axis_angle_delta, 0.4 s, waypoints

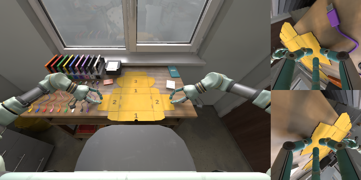R 459 -239 26, 0 69 -72, 0 72 69, 20, tips 0 -20 147, 15 9 147, -15 9 147. L 458 230 26, 0 -69 -73, -1 73 -69, 21, tips 0 20 147, 15 -9 147, -15 -9 147. Base. Head 0 49. Camera 102 0 540, 65 0 -76, 0 -100 0

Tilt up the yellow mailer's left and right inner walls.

right position: 0.0 0.6 1.6; rotation: 0.97 0.05 0.26 0.3; gripper: 2.0; thumb: 0.0 0.1 0.0; index: 0.0 0.0 0.0; middle: 0.0 0.0 0.0
left position: 0.0 -0.7 1.5; rotation: -0.87 0.04 -0.49 0.3; gripper: 2.2; thumb: 0.0 0.0 0.1; index: 0.0 0.0 0.0; middle: 0.0 0.0 0.0
base: 0.0 0.0 0.0
